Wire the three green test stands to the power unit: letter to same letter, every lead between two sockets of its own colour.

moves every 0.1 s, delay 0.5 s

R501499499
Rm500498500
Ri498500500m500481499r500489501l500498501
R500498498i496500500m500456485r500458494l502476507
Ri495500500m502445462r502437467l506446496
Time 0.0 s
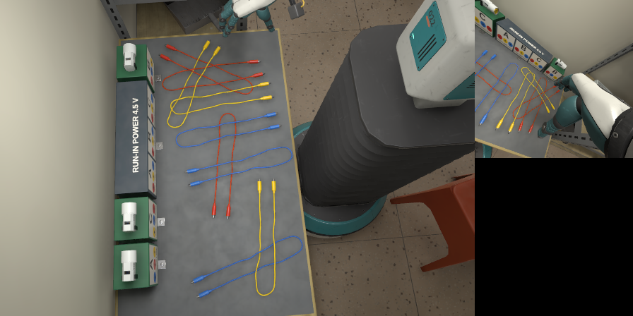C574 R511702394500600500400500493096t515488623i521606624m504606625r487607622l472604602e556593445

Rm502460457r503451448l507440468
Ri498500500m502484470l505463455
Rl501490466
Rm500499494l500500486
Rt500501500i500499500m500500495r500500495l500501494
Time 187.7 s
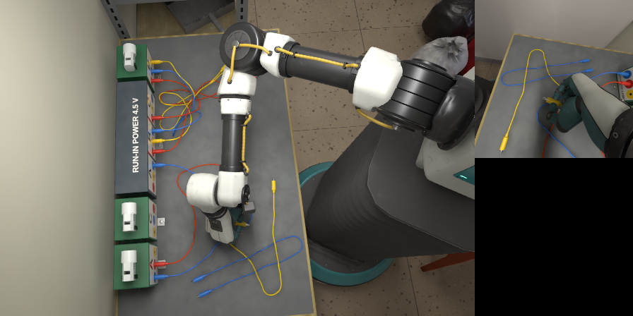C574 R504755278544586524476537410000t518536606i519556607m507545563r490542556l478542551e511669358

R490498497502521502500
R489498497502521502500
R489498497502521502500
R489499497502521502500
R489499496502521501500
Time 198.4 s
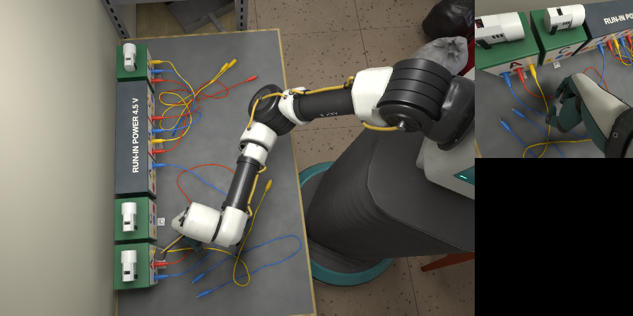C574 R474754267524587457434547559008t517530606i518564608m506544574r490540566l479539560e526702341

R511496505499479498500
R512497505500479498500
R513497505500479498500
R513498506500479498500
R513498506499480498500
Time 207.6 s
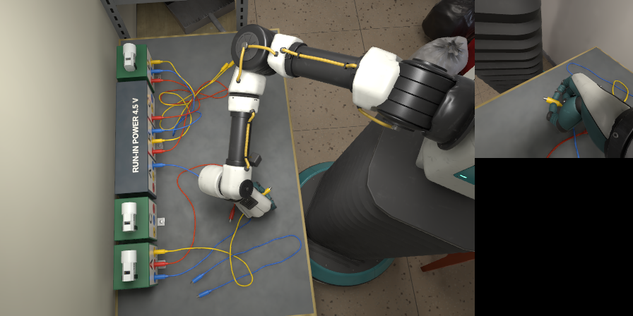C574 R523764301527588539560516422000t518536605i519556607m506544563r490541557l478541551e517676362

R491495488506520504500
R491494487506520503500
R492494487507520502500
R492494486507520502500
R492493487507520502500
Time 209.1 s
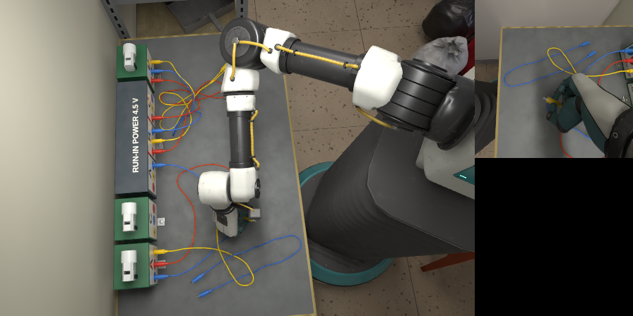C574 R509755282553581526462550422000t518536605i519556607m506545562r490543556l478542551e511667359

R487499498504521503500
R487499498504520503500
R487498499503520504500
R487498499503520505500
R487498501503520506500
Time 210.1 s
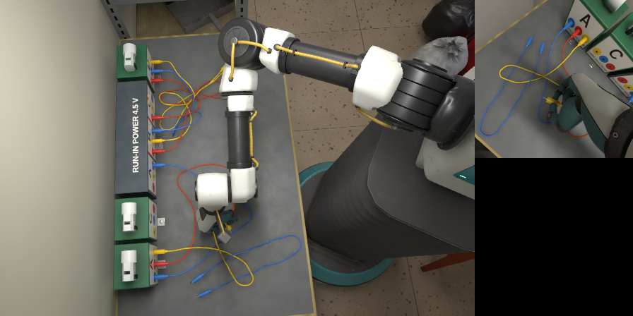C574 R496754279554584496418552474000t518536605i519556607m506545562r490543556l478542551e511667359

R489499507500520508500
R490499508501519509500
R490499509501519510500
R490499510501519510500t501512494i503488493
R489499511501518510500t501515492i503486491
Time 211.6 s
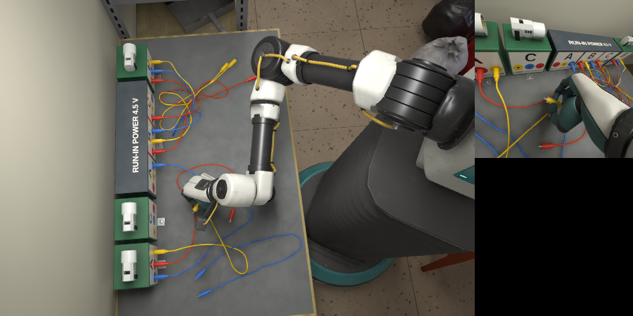C574 R475754293491596475423509563000t518536606i519556607m506545562r490543556l478542550e530693362

R484500516507519508500
R484500516508519507500i502489493
R485502516508519506500
R485504516508519506500
R486506516508519505500
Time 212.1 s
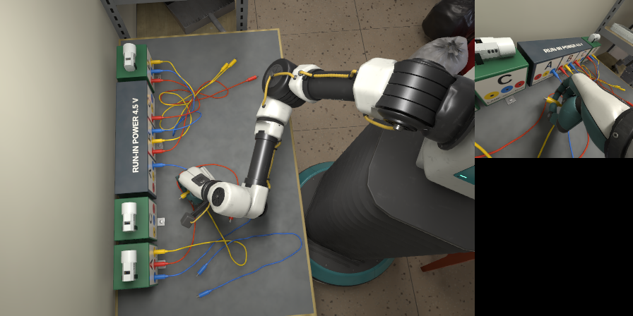C574 R467754301471595491447492585000t518536606i519556608m506545562r490543556l478542550e536703353

R486506516507518505500
R487510513506516504500t504512493l501500501
R487516510505512503500
R489519506503507501500
R492516502t505513492i495489493
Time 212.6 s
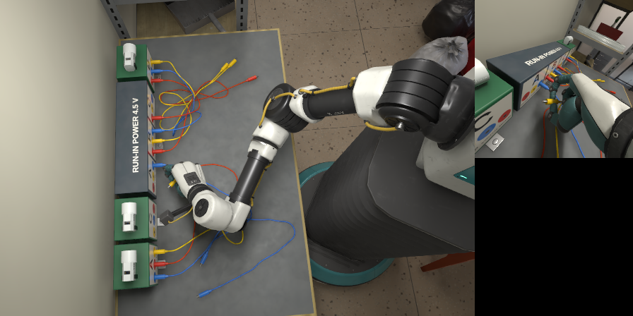C574 R459756311463592514478476595000t516536606i526554607m506545562r490543556l478542550e535709339

R496510500
R499504500t505512493i497489493
Ri500489493
Ri501490494
hold
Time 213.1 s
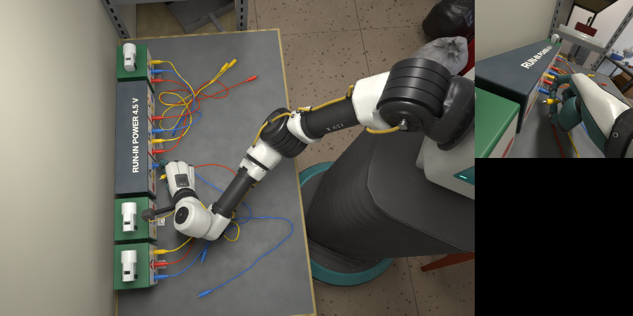C574 R452764316463589527497469595000t517536606i525555607m506545562r490543556l478542551e533711326

hold
hold
hold
R501497500
hold
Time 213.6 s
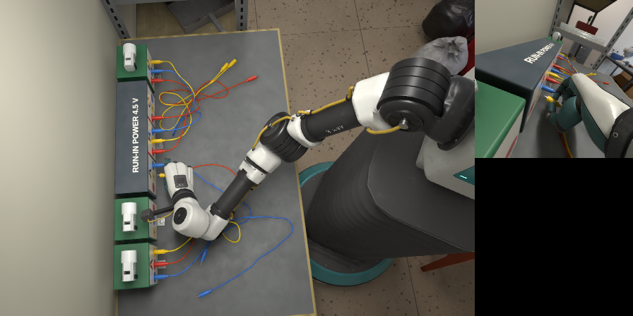C574 R452766316463589527496469595000t521536605i519556608m506545562r490543556l478542551e533711324

hold
Rt500511494
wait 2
R499499499501496499500
R497501499502489496500
R496501500502488496500
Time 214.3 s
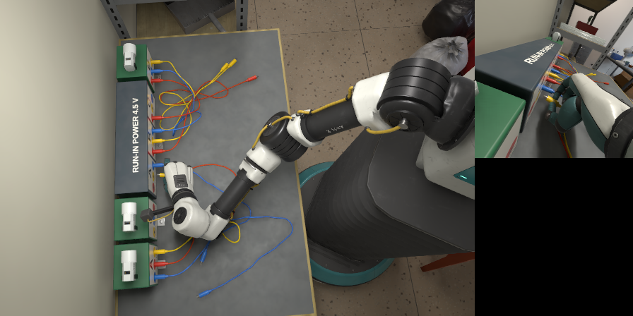C574 R452765316463589527496470595000t521536605i519556608m506545562r490543556l478542551e533711325

R496499500501493498500
R496498499
R496499499
R496498499
R496497499
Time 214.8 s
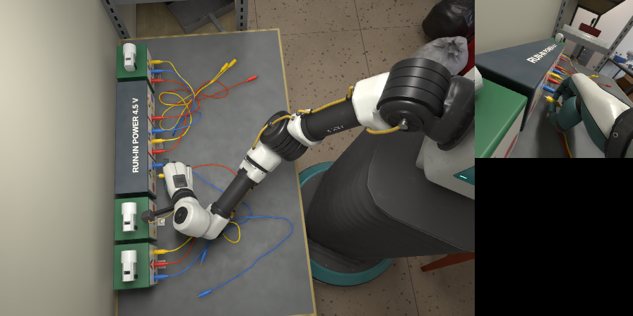C574 R451766316464590525487468594000t520536605i519556608m506545562r490543556l478542551e534711327

R497497499
Rt501514493i503487492
Rt501516491i503485490
R499497498t502519489i504482488
Rt502521487i505480485
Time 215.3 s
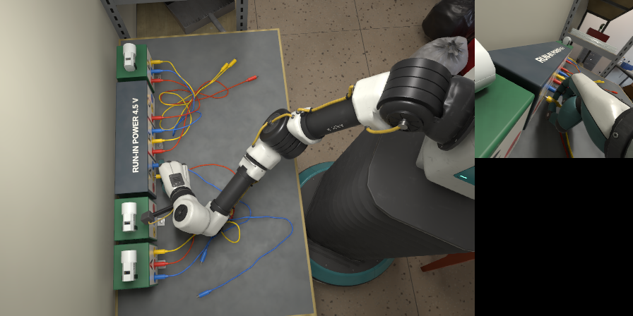C574 R449766316464590524483468593000t520536605i519556608m506545562r490543556l478542551e533711326

Rt503524483i506477481
R497496497
R495496496
R493495495
R492496494
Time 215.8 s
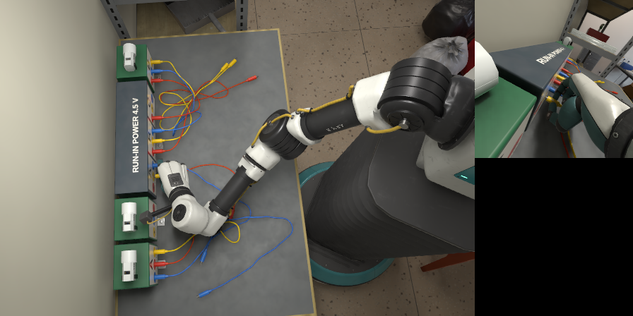C574 R448766316464590525484468593000t519536605i519556608m506545562r490543556l478542551e533711326

R491496493
R491497493
R490497492
R489497491
R489497491
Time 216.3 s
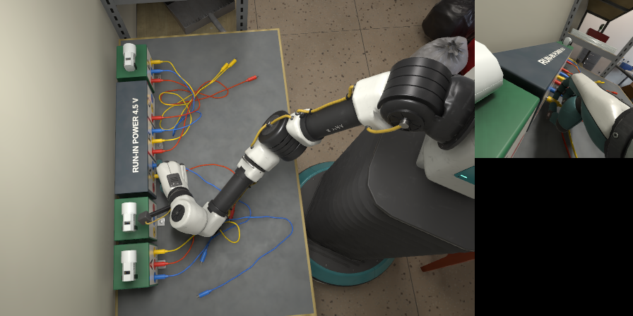C574 R447766315464590525484468593000t519537605i518557608m506545562r490543556l478542551e532710324

R491497493t504522484i506476481
R497497497
R503497500
R504497501
hold
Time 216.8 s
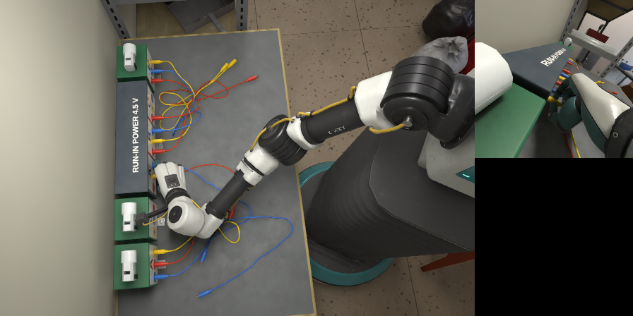C574 R446766315464590525484467593000t517538605i518558608m506545562r490543556l478542551e531710321

hold
Rt503522485i506477482
Rt501511494i503488493
R503497499t500499500i500499500
Rt499498500i498502500
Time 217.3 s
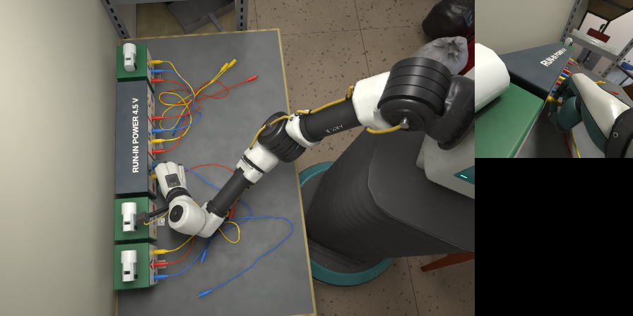C574 R446766315464590524484468593000t518538605i518557608m506545562r490543556l478542551e532710324

R502497498t498496500i495503499
R503497499t499494500i498506498m500499503r500498502l500499502
R505495499i498505498m500499506r500497504
R509489498i499502499m500500507r500498507l501498505
R514483498m500500506l500499503
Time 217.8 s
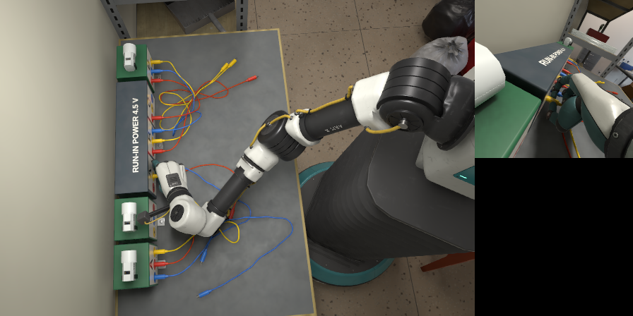C574 R447766316464590525484468593000t520537605i523558610m506545562r490543556l478542551e532711325

R522477496499497500500t499500501m500500506r500499503
R530475495499494500500m500500502r500500502l500500502
R534479493497488500500m500500502r500500502
R533486492495484501500r500500502
R530490491494481501500m500500502r500500502l501500502
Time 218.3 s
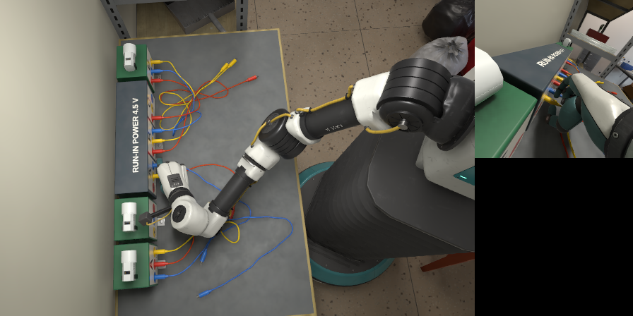C574 R449763314464590524483468593009t518530606i518564607m506544569r490540561l478540555e533711329

R528493490494480500500
R527495490494479499500
R527497491493480499500l500499501
R528497491493480499500
R528498490494480499500
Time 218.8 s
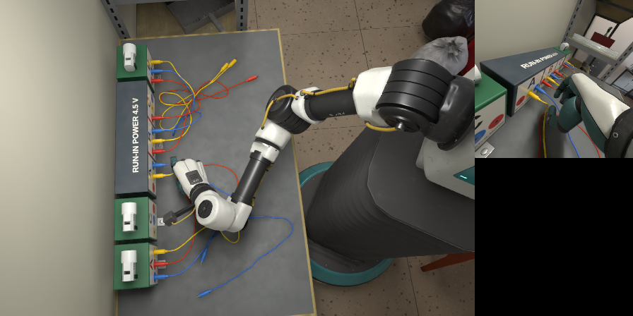C574 R462754311460590515470472591009t517530607i518564608m506544573r490540565l478540557e538709344

R528499490494480498500
R527501490494480498500
R527503490494480497500
R527506489494479497500
R528508489494479496500
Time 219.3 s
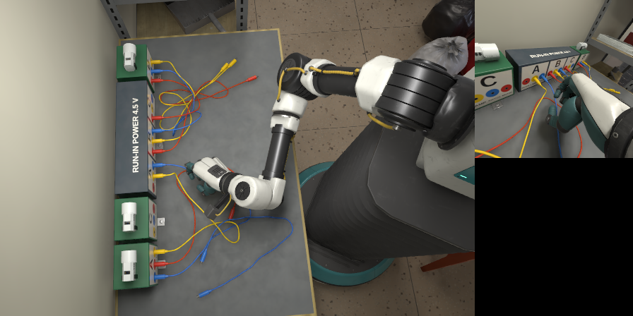C574 R477752306460591488437482576009t517530607i518564608m506544574r490540566l478539559e546701365

R527511489494480496500
R525515489495482496500
R521519489496484497500
R513522489497489498500
R505522490
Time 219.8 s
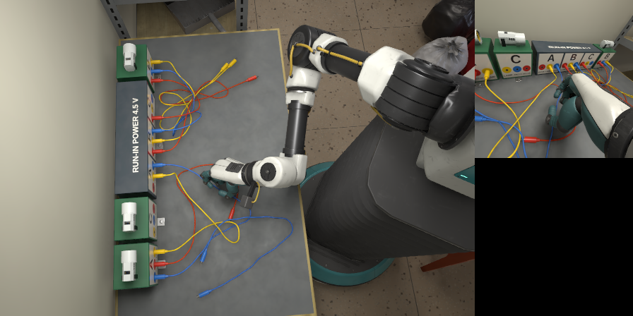C574 R491754300472590466414492551009t517530607i518564608m506544574r490540566l478539560e552692377

R501514492500499499500
R500505496
hold
hold
hold
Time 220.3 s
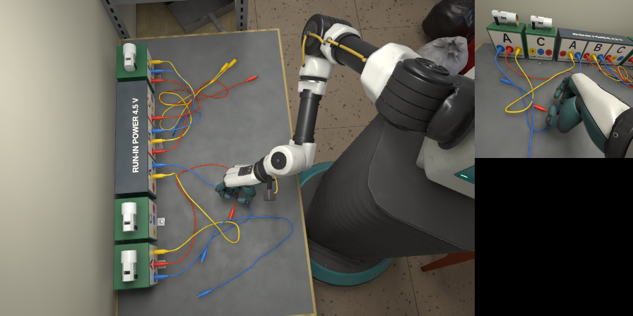C574 R501762295486588455404499528009t517530607i518564608m506544574r490540566l478539560e559693380

hold
hold
R500499498
hold
hold
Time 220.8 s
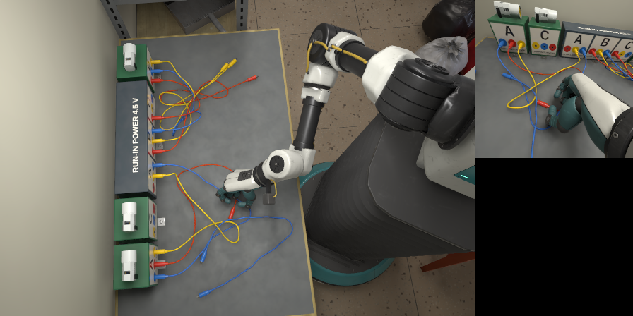C574 R501766293487588455404500527009t517530607i518564608m506544574r490540566l478539560e562697377

R501499498
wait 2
R499503494500501500500
R497509490500503500500
R496514488500504500500
R497515488500504500500
R498515491500503500500
R499513494500502500500
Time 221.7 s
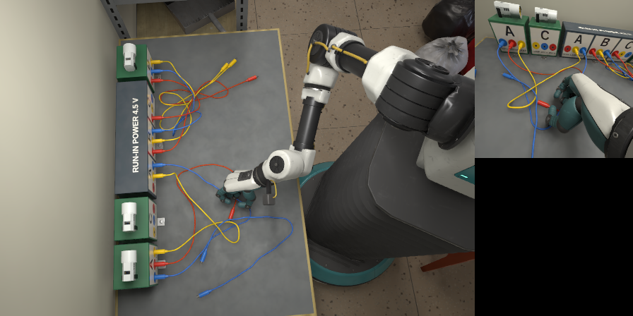C574 R501766293487588455404500527009t517530607i518564608m506544574r490540566l478539560e563698376

R499510497
R500506498
hold
R501502499
hold
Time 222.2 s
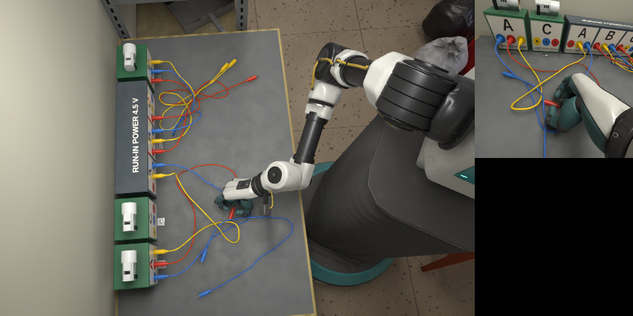C574 R499773288485588455405500532009t517530607i518564608m506544574r490540566l478539560e568706368

hold
Rt500504501i500495501
hold
hold
Ri501495500
R500502500i501495500
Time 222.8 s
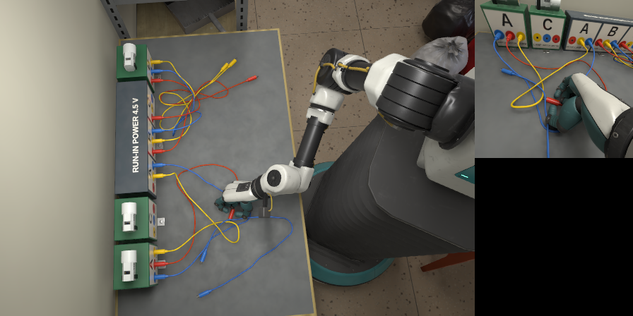C574 R499775288484588455406500533008t517531606i518564607m506544574r490540566l478539560e569708366

Rt499498500i500499500
Rt500509495i501491495m500500498r500500498l501500499
Rt502519488i504482488m500500497r500500497l501500497
Rt503526483i505477483m500500497
Rm500500497r500500497l501500497
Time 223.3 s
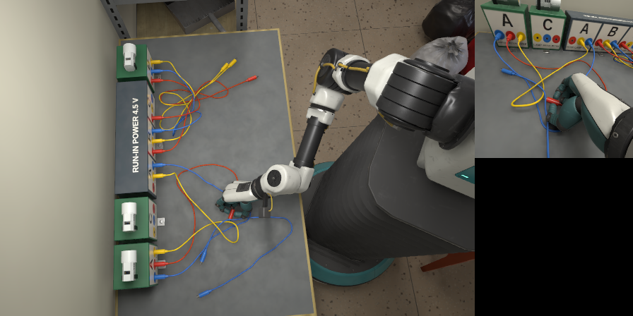C574 R499775288484588455406500533002t518534607i518559608m506544574r490540566l478539560e569708366

R502499504m500500497r500500497
R504495511i505477482m500500497l501501498
R504485514501501500500t503525482i505476482m500500497r500500497l500500498
R501470509501503501500t503524483i505477483m500500497l500500498
R493463505501507502500t502520487i504480486m500500497r500501497l500500498
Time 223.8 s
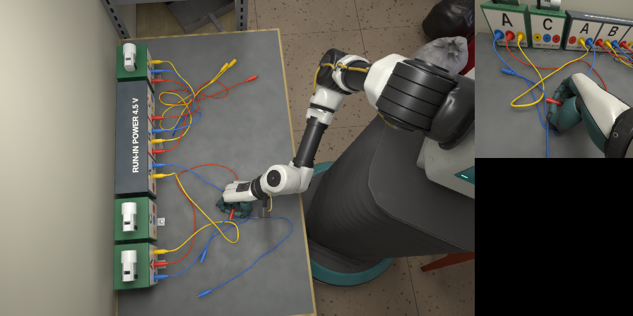C574 R499776288484588455406500533000t518536606i519556607m506544571r490540563l479539557e569708366

R483464504503514503500t502517490i504483489m500500497r500501497l500501498
R477469505504519503500m500500497l500501498
R475473504505520503500t502520488i504481487m500501498r500501498
R474477505505520504500t502522486i505479485l500501499
R474481506505521504500t503524483i506477482m500501499r500502499
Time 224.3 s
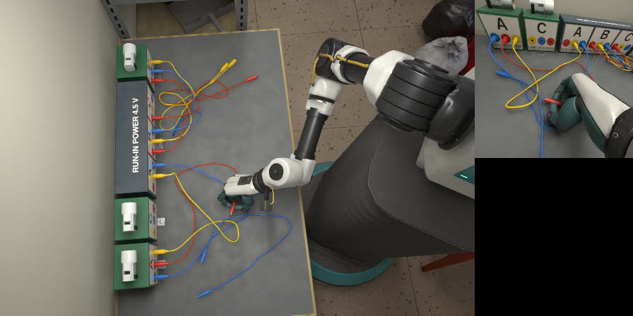C574 R500770292483588456406500535000t518536606i519556608m507544567r490540560l479539554e567703372

R475487506505521503500t503526481i506475480l500501500
R475492506506521502500
R475496506506521502500t503525482i506476481
R475498505506520502500t503521486i505479485m500500499r499501499l500501499
R475500505506520501500t502517489i504483488m500501499
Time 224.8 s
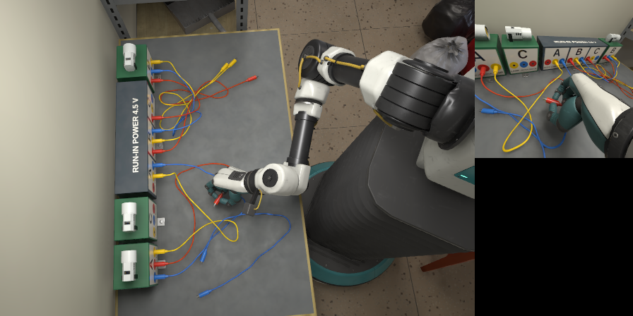C574 R487755297466589470422491562000t518536607i518556609m507545563r490541556l478541551e554704366

R474502506506521501500t501513492i503486491
R475504506506521501500
R475507506506520500500i503487492m500499501
R475509505506520500500
R475511505506519499500
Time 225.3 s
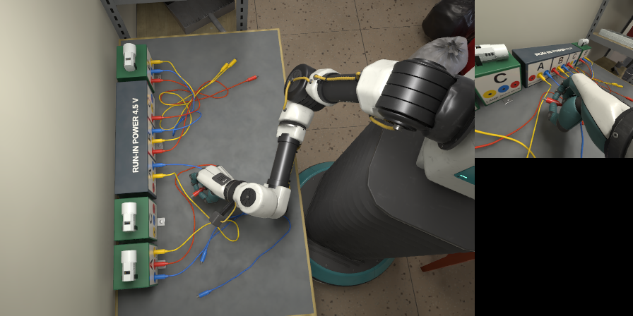C574 R474752301457590493449482584000t518536607i518556609m507545562r490543555l478542550e547711351

R477514505505517499500t502516491i504484490r500500501l501499501
R480517504504513499500t502518489i504482488
R484518503502509500500t503521486i505480485
R490516501t503523484i505478483
R495510500t503525482i506476481
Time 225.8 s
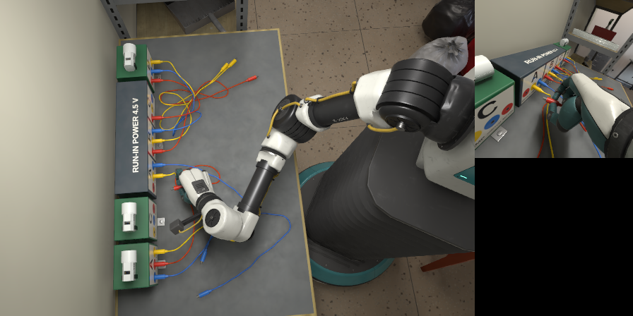C574 R461756305458589517482473595000t518536607i518556609m507545562r490543555l478543550e538713330

R499504500
Rt503521486i505480485m500501499r500501499l500501499
Rt502517490i504483489m500501498r500501498
Rt501513493i503487492m500501499
Rt501513492
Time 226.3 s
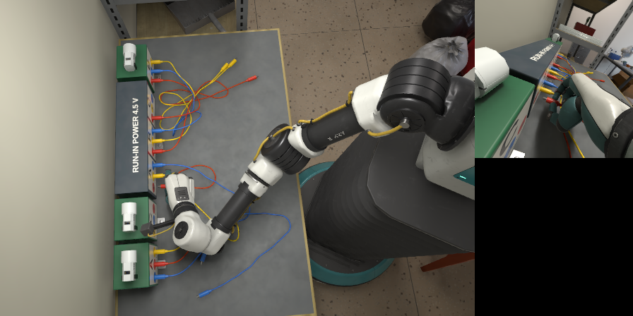C574 R453764307463589528497469595000t518536607i518556609m507545562r490543556l478542551e534712317

Rm500499501r500499500
R502498501
hold
hold
R501497500
